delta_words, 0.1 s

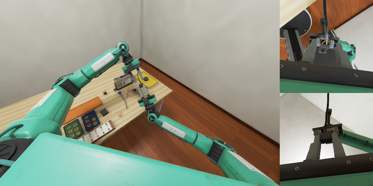R 13 441 442, -37 -57 73, -87 48 -7, 25. L -8 405 477, 46 80 -38, 88 -48 7, 40. Camera 684, 0 75 66, 100 0 0

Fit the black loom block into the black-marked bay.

R right 0 close 25 L right 5 down 10 near 6 tipaway 0
